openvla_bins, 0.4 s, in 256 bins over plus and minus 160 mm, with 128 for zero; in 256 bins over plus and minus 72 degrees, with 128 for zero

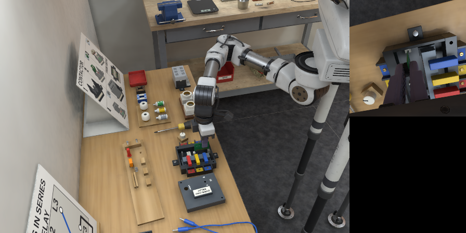R 108 97 1180, 6 74 67, 18 65 -73, 8. Base. Camera 926, -6 -74 -67

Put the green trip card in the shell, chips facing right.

127 130 130 128 128 128 0 128 128 128
